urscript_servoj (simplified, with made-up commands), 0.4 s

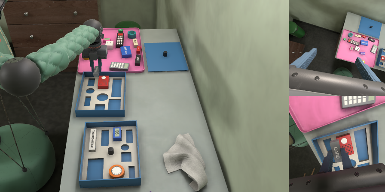R joints 117 52 -115 126 -79 78 -11, 619 -202 92, 1 0 -100, 99 -17 1, 23. L joints 137 69 -91 117 105 -103 50, 583 386 479, 43 0 -90, 0 -100 0, 110. Torso joints 547. Base. Camera 659 -1447 966, 12 75 -65, 99 -14 2
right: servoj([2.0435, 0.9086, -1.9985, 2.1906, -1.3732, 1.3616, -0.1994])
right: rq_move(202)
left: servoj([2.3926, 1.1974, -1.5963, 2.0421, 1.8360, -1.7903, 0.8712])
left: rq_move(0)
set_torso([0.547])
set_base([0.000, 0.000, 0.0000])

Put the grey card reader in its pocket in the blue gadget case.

right: servoj([2.0951, 1.1422, -2.0473, 2.2633, -1.4085, 1.4390, -0.3795])
right: rq_move(255)
left: servoj([2.3916, 1.1970, -1.5972, 2.0396, 1.8352, -1.7905, 0.8691])
set_torso([0.546])
set_base([0.000, 0.000, -0.0006])
